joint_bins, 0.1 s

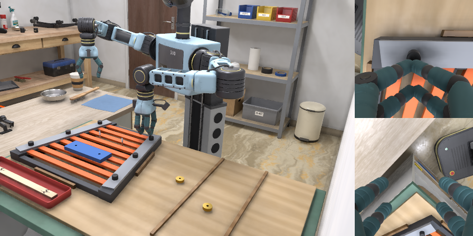R joints 112 64 -93 118 -74 100 75, 400 -240 198, 0 0 -100, -94 34 0, 60, tips 19 -38 131, 19 38 131, -19 37 131, -19 -38 131. L joints 96 66 -97 131 -90 88 102, 365 218 79, 0 2 -100, 79 61 1, 0, tips 19 2 128, 19 -7 129, -19 -5 129, -19 5 129. Torso joints 658. Base. Camera 914 1172 587, -54 -75 -38, -82 57 4

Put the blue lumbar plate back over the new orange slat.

128 128 128 128 128 128 128 137 128 128 128 128 128 128 128 128 128 128 128 128 129 126 129 127 129 128 129 0 128 133 131 128 121 133 128 121 133 128 136 133 128 128 128 128
